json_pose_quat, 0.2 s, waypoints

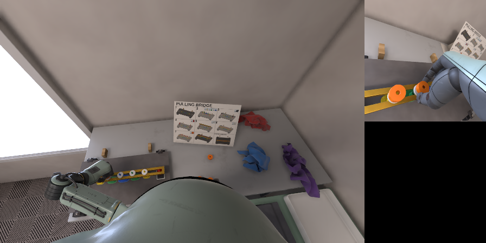R 289 460 131, 1 1 -100, 93 -37 0, 16, tips 19 32 148, 21 80 150, 8 54 75, -13 51 67. Base. Head 10 53. Camera 103 13 948, 60 10 -80, 17 -98 0
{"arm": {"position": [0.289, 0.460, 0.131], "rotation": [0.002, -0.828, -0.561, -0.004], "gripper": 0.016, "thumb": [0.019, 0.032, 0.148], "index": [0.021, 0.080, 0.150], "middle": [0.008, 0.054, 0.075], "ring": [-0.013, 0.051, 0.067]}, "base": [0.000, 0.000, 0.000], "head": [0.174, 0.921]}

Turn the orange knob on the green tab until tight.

{"arm": {"rotation": [-0.001, -0.849, -0.528, 0.001], "thumb": [0.019, 0.031, 0.148]}, "head": [0.172, 0.921]}
